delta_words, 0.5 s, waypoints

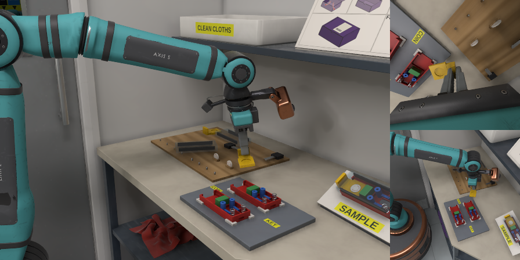R 128 387 1019, 13 99 9, -3 -9 100, 7. Camera 482, -1 31 95, 100 2 0

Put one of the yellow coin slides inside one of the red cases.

R left 28 down 22 near 61 tipnear 7 ccw 31 tipleft 6 close 7
